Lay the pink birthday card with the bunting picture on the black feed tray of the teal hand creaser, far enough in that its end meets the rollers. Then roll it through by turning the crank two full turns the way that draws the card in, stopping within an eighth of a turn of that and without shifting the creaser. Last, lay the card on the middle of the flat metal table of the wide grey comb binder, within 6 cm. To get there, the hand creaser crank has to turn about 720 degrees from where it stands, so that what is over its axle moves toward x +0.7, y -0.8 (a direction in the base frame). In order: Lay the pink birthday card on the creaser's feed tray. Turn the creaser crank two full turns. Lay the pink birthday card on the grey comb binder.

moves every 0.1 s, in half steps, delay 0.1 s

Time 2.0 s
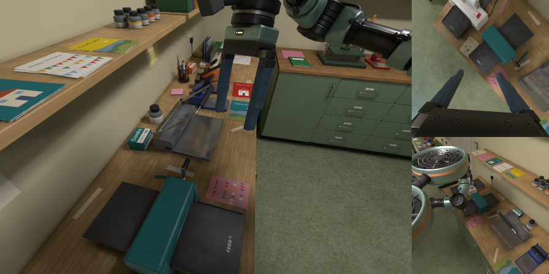C542 R514554322489595471452520585080e572525387

hold
R500500498494500501500
R500500496486498500497
R499500494472494501500
R499500492458492501496
R501500490444492505500
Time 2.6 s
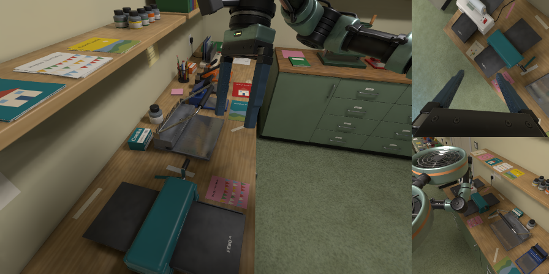C542 R514554321489589456449533580073e573530389

R501498488433492508497
R499496488427494513500
R497492490425498515494
R497492492426502517500
R497492494426506521497
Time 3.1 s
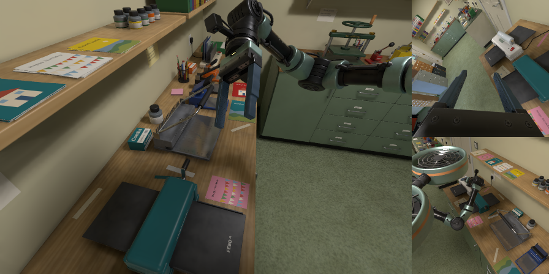C542 R514553318485542411440568542064e585561390

R496492497428510523500
R496492500428514523495
R495494505428516523500
R495494507430520523495
R497498506432526521500
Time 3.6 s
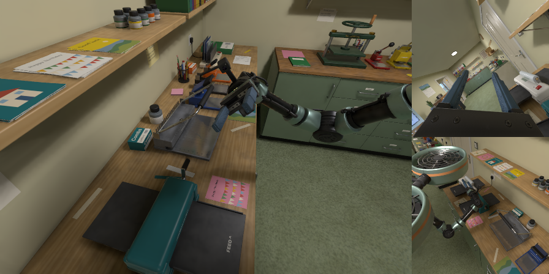C542 R512551318471472408427568502051e599594368

R497502510432530519493
R498508514433532512500
R498516518434536504489
R503530522437538492500
R505544522441536477490
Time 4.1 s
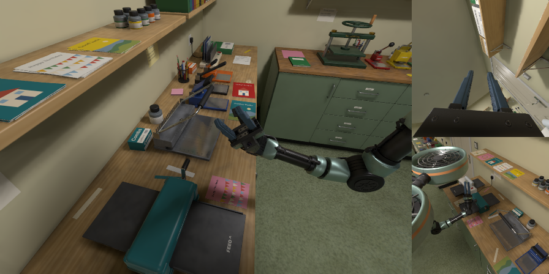C542 R512553322454423456418556487033e612608334

R511562523451528460500
R517582524461516444491
R521596524476506438500
R523598521490496439495e577474470
R523596521503488443500e563486504
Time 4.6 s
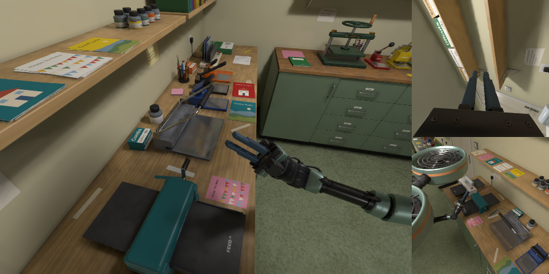C542 R516574329417445492447582478008e634601300

R523596521511486446492e550496528
R523598521518482447500e535502538
R525604523522480447500e519508540
R522608528528482446500e505512542
R520612530531482444500e491516541
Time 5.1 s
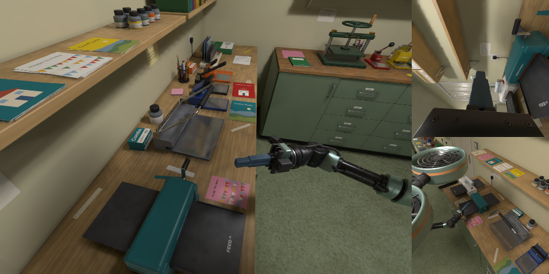C542 R523602335403495474498599488000e646600307

R518618534533482441500e475520543
R517624538535482439500e462524549
R511620537531482444500e452522550
R506608532524482453500e445518545
R503590524516484466500
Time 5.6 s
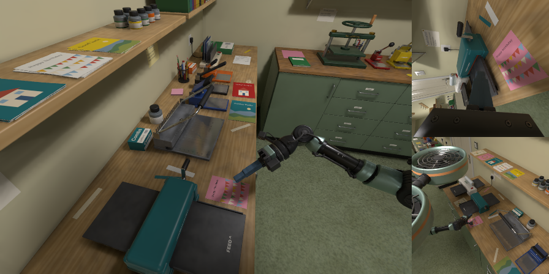C542 R527634344421551466547586521000e638605319

R500568516509488479500
R497546508507494489500
R496526502503498496500
R498512500
R498504500
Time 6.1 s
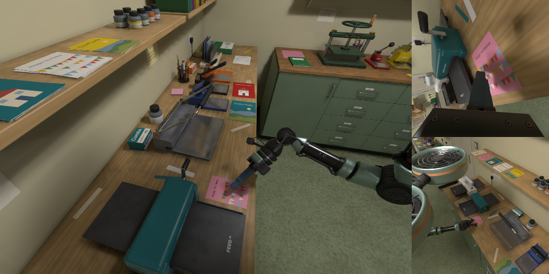C542 R526648347432564464557577530000e630607325

hold
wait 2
R500502500
R500506500
R500508500
R500508500
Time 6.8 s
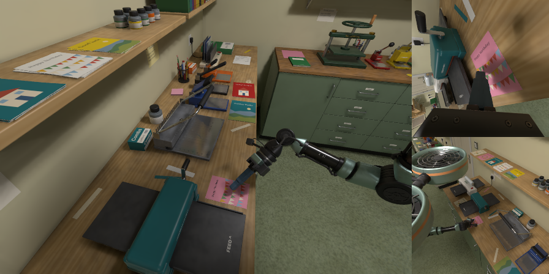C542 R526649347432564464557577530000e630607325

R498508502
R498508502
R498508500
R500508500
R500508500
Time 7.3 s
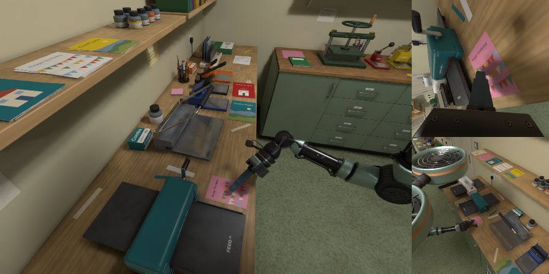C542 R526651348432564464557577530000e629607325

R500508500
R498508500
R500508500
R500506500
R500508500
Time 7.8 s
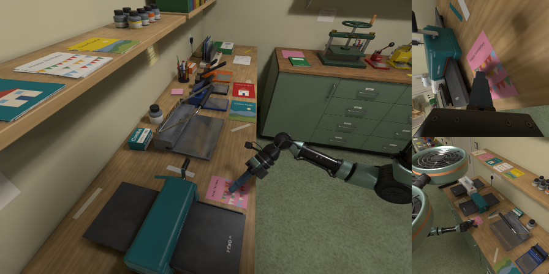C542 R526653348432564464557577530000e629607325

R500508500
R500508500
R500512500
R500500500
hold
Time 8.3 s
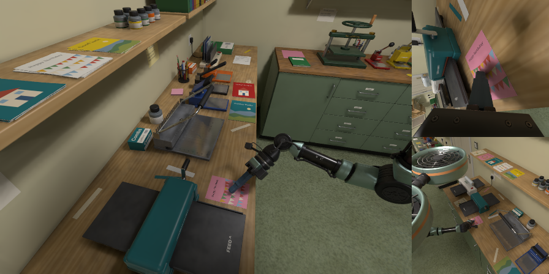C542 R526654348432564464556577530000e629607325

hold
hold
hold
hold
R508502497
R516504496
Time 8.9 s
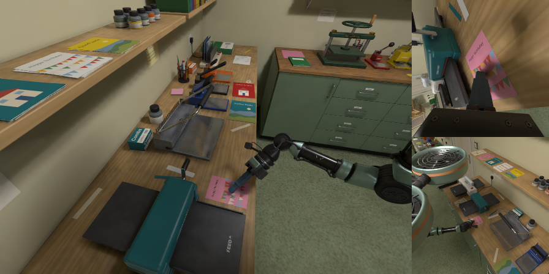C542 R526654348432564464557577530000e629607326

R526504495
R535504494
R539504491
R541504491
R541504491500498498500
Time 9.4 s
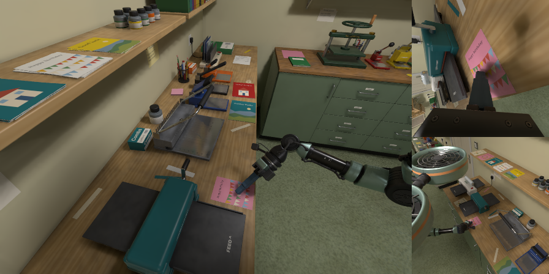C542 R533654346432564464556577530000e635606322

R539504493
R530504494
R522504495
R512504499
hold
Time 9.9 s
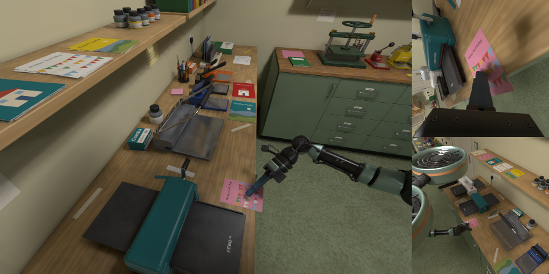C542 R541654344432564464556577530000e641604319

hold
R504494500496502500510
R510484497492504501500
R523478493486508504500
R534476486479512507512
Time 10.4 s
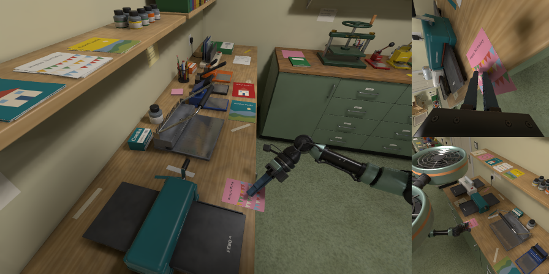C542 R542652344432563463556578527010e642604318

R544478480473516507500e530480462
R550480480469516510509
R546490482471516510500
R538508485473514507505
R519534492479510507500
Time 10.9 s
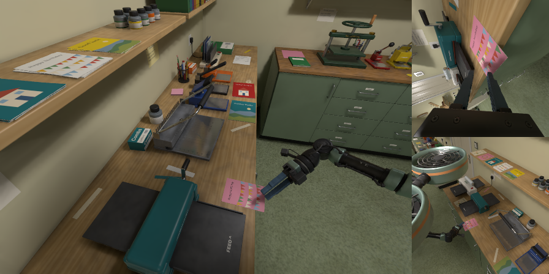C542 R554647339422548460552585499031e651598309

R498552500487506506500
R473540507494504503500
R457516511498502500477e468518518
R467490508500500498500
R486468504500500498476
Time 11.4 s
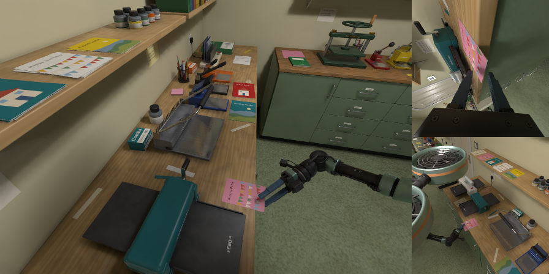C542 R552656339418539459548587486031e646601311

R494456501
R494452503500500500495
R489446505
R484440504e500500498
R488430503e500500496
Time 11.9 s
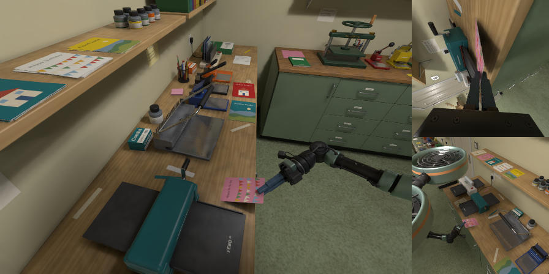C542 R548643341417539459548587486002e648600311

R492424499e503498496
R485436478e507494493
R472456457e511492491
R458480435500500500500e511492489
R447498418e509494489
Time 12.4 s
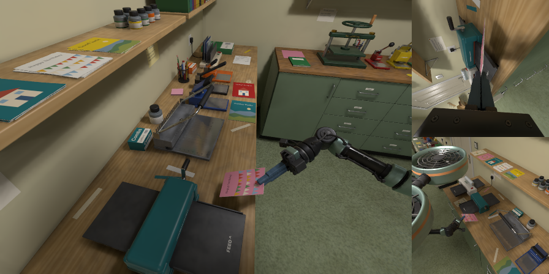C542 R543627336418540459549586486001e649599309

R443504412e505496491
R443504412e499498494
R447504418e494502497
R455504429
R468504452
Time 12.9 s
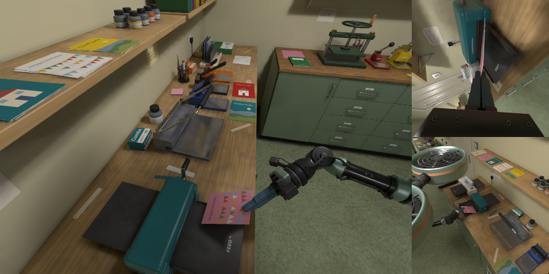C542 R528627313418540459549586486001e649599307

R482502472
R492500487
hold
hold
hold
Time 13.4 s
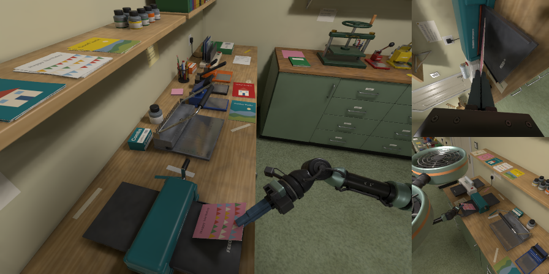C542 R524627306418540459549586486001e647599308

R496510500500502500500
R490522501500502500509
R486534504
R482540504500502496521
R480540504497502488500
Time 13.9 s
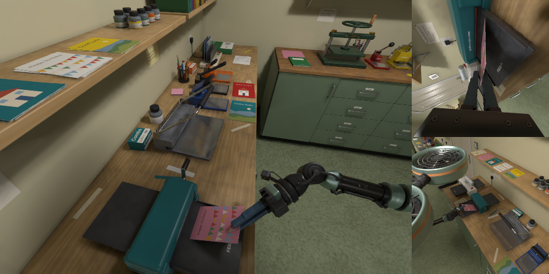C542 R521633306418540460549586486016e646600309

R479538507496500480511
R475534507493500473500
R473526507490500469507
R473516509492500469500
R473506509493500473503
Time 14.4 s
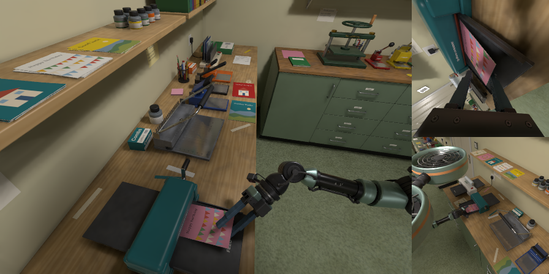C542 R514642308428555457567572480040e635605314

R477500507493500477500
R483500506496500482500
R494500503499500490500
R504500500500500496500
R517498494
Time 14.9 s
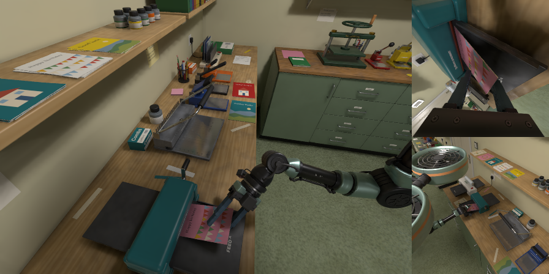C542 R510642309438564455577559478043e623608322

R529500490
R537500489
R539494491e532492468
R534478502
R526462511
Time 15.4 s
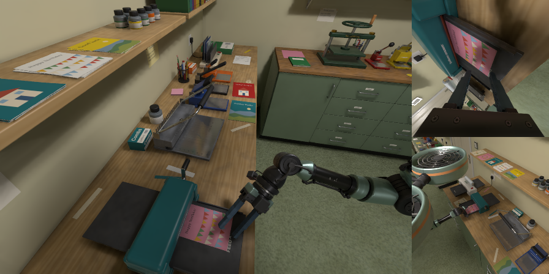C542 R519641307438564455578559478043e630606317

R516464512
R509476509
R504488503
hold
hold
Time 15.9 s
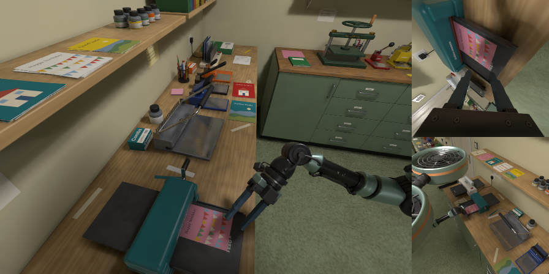C542 R522634310438564455577559478043e632606315

hold
R495498509
R489494522500500502500
R479490539500500504500
R471486556502502504497
R463482573503502506500
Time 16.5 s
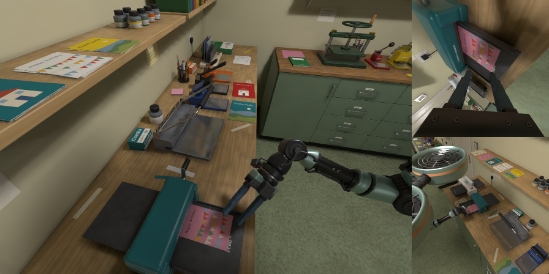C542 R520633314437563455577560478043e629607318

R456480582503500508500
R454478586503500510500
R455476588505502511500
R453476591506504513500
R453476589508504515500
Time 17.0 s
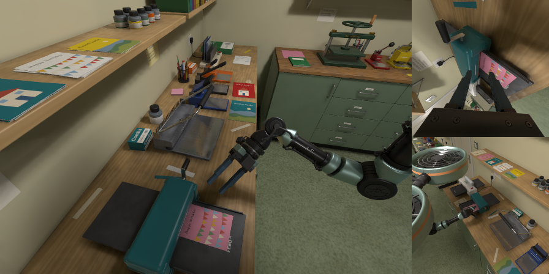C542 R508627336432560457572567479040e616608330

R453476589508502517500
R452480581508502517494
R446496555506502513500
R443512527503502510495
R446522501503502506500
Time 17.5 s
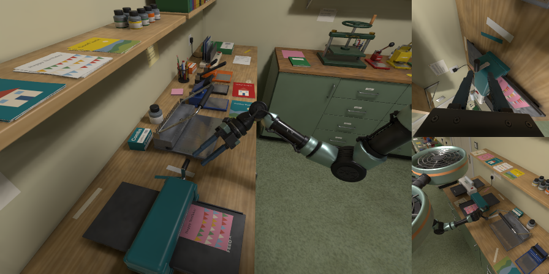C542 R494623358423552462561577482034e605606342

R456526485e484492514
R468520484
R480514488
R491508491
R498504496500500500497
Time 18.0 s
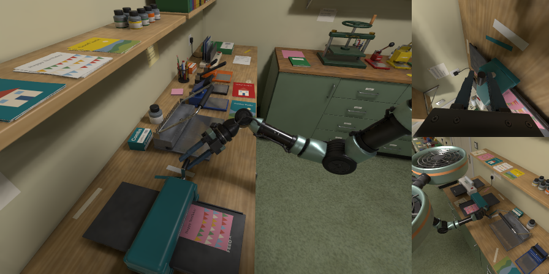C542 R483628356422550463559579483029e600603346

R500500500
R500500500
hold
hold
R500500500500500500497
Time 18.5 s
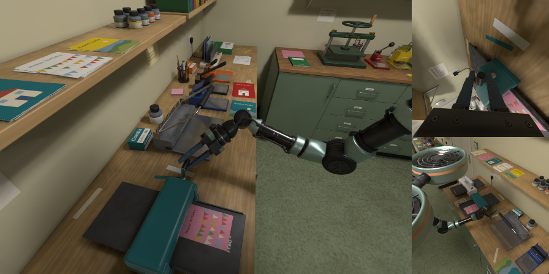C542 R483628356422550463559579483026e600603346

hold
R502500502500500500497
hold
R500500500500500500497
hold
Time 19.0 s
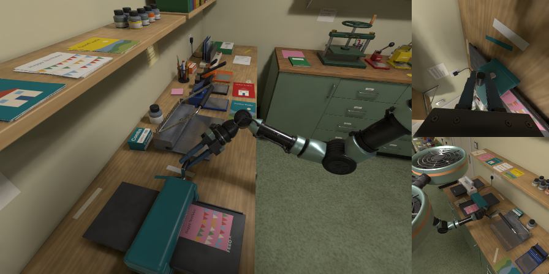C542 R483628356422550463559579483018e600603345

R498500500500500500497
hold
R496500500
R490500501500500500496
R480502504500500500509
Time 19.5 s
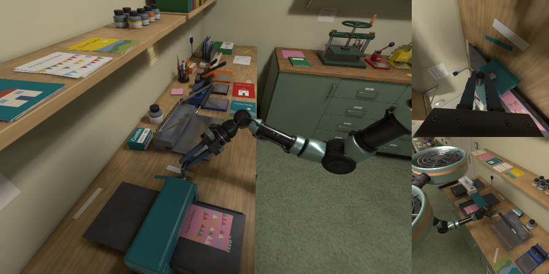C542 R483628356422551463559579483018e600603346

R467506508
R457516511
R455530512
R465542510
R477552507
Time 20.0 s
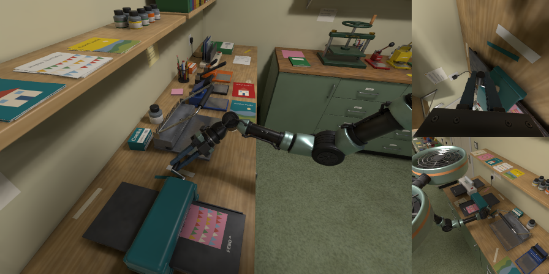C542 R474634359422551462559579483018e592600350

R492558503
R512560499
R531556492
R547546488
R555530485
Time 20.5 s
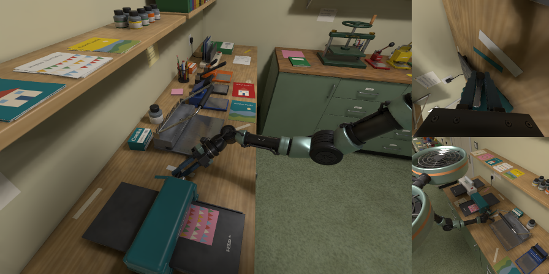C542 R476648358422550463559579483018e591599350

R558516483
R558496483
R556480483
R547466486
R537456489
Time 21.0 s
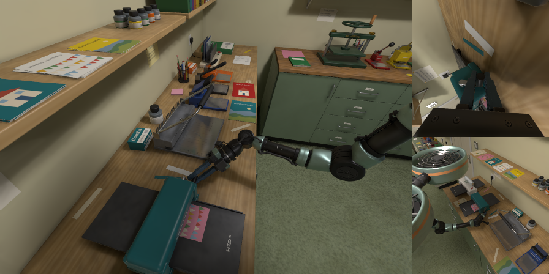C542 R490647354421550464559579483018e604605341

R525448491
R508440497
R488440503
R471444510
R455454514
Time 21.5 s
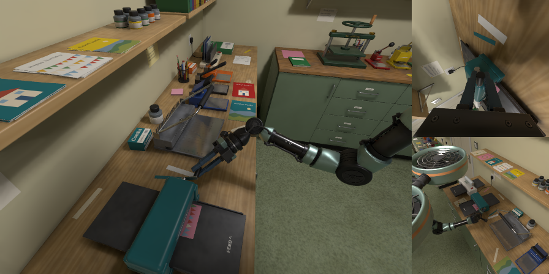C542 R493633353422551463559579483018e608606338

R443468515
R441486515
R441502515
R445520515
R451532514
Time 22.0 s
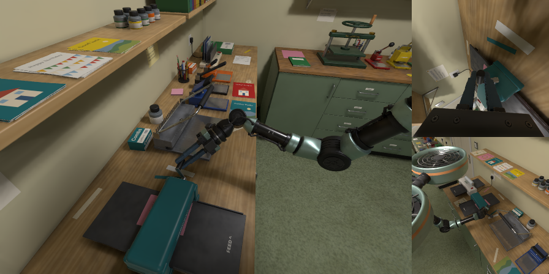C542 R478630358423551463560578483018e596602347

R463542511
R477552509
R495560505
R512560499
R530556494
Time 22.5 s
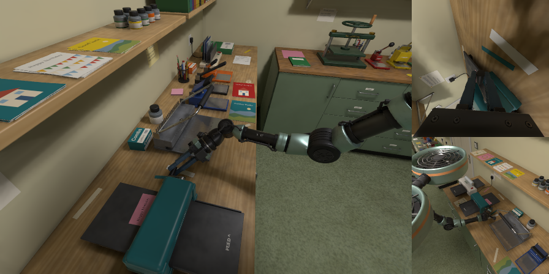C542 R472643359422550462559579483018e589598351

R545548488
R555530485
R560514482
R560498482
R556482483
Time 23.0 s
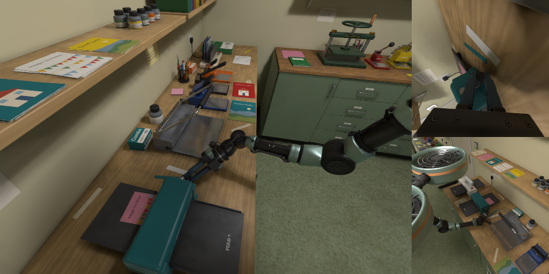C542 R485650356421550464558579483018e599603345

R548470484
R540460485
R525448491
R507442495
R488440501
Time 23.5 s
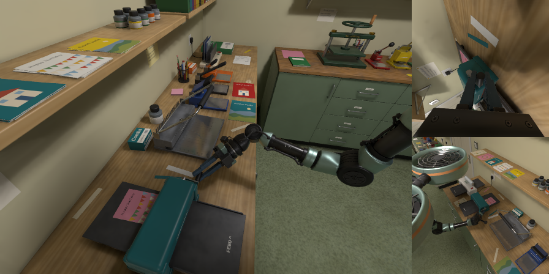C542 R494639353422551464559579483018e609607338

R471444508
R459456511
R455470514
R463486511
R475496507
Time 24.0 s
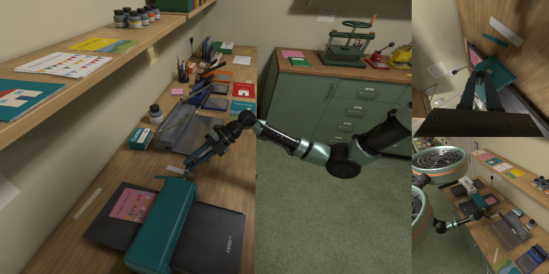C542 R486628355422551463560579483018e602605343

R486502504
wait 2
R500502500
hold
R500500502500500500515
R502500502
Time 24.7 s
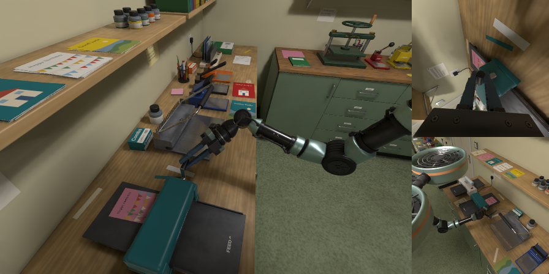C542 R483628356422550463559579483017e599603345

R511494509
R524486517
R533480526
R540476531
R538478528
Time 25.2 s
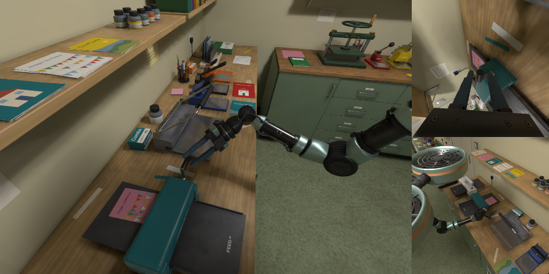C542 R488625360422550463559579483032e601604344

R527486519
R513492510
hold
hold
hold
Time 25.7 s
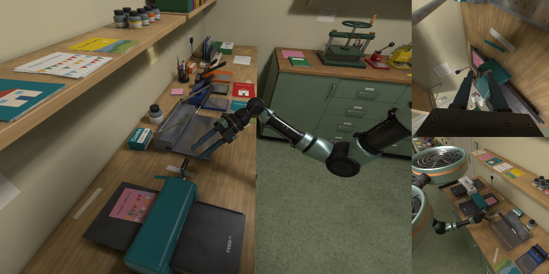C542 R494622364422550463559579483032e603605344

R500500500
hold
Re501510506
R500498500e501516508
Re499520506
Re497520504
Re495524505
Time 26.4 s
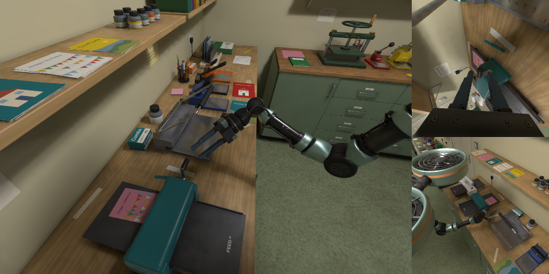C542 R494622364422550463559579483032e603607345

Re495528507
Re493530509
Re491532509
Re489534509
Re489536511
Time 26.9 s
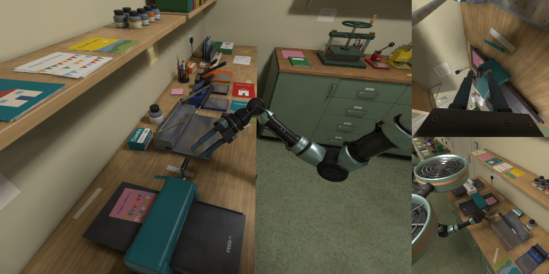C542 R494622364422551463559579483032e602615347

Re490536513
Re488534514
Re488532514
Re488532514
Re486532514
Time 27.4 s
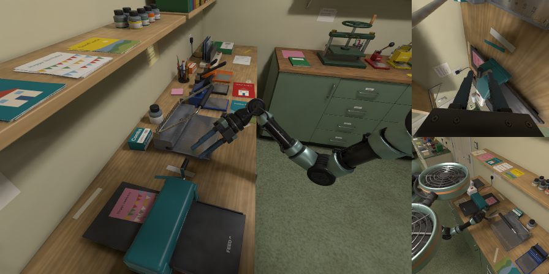C542 R494622364422551463559579483032e599625351

Re486532514
Re486530516
Re486530516
Re486528516
Re486526516
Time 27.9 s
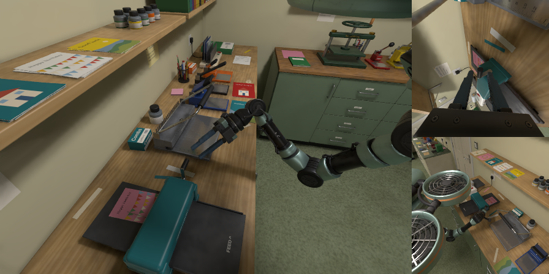C542 R494622364422551463559579483032e595634355

Re488522514
Re489518509
R500502500e491514507
Re495512507
hold
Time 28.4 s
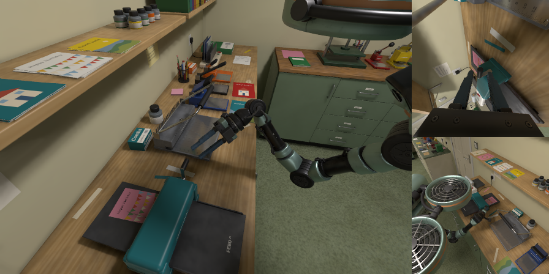C542 R494622364422551463559579483032e592639358

Re498506502
hold
hold
hold
hold
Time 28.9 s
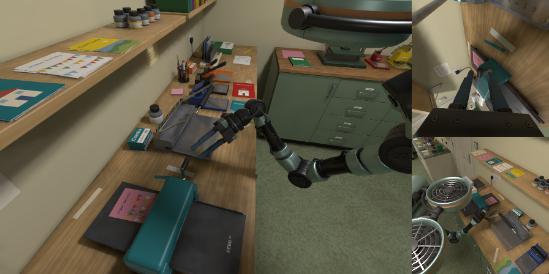C542 R494622364422550463559579483032e591640359

R490508499500498504500
R478516499499496508495
R457528497498494514500
R441540495498490520492
R430548491499486526500
